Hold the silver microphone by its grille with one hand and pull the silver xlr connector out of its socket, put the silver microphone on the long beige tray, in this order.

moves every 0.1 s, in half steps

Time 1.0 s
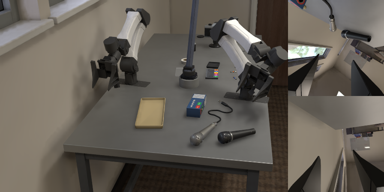C524 R443664648466524409594511468075 L595667601433524430574528439075

R500500500500500500465 L500500500500500500491
R505500498503498501500 L497500497
R514498496506494504500 L494500492501498497500
R526496490513488509500 L486504484504496494500
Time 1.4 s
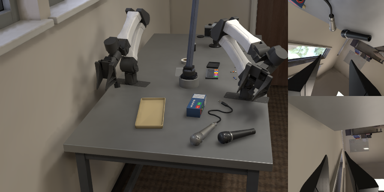C524 R445665647469526409595513471040 L594667600434525429575528440066

R543488483517482514500 L477506478507494492500
R555482477522476519500 L471506474511492491500
R561486479524474520500 L469506470510492489500
R560490482525472521500 L468500468508492488500
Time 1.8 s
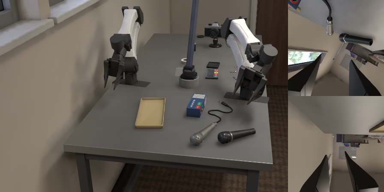C524 R456663643480535409596526488040 L588669596438535429579527445066

R560494482525470521500 L467492462506492489500
R562492481525468521500 L467488460506490489500
R561488483524468520500 L467488462506490489500
R561486483521466521500 L467494462508492490500
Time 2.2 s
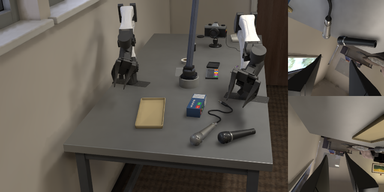C524 R468661639494547412592537514040 L581669590445544429584524451066

R561488479519466522500 L466494463508492490500
R563490478519466522500 L466492463507492490500
R563490480517466523500 L463490462507492490500
R565490479514464522500 L462494460507492492500
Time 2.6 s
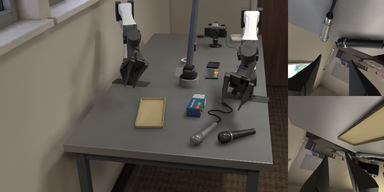C524 R481660635507556417580546538040 L575669583452552429587521456066

R565492479514464522500 L461496463509494491500
R565492479512462521500 L462500465511494491500
R565490479510460522500 L462498465511494491500
R567492478507460521500 L461500467512494492500
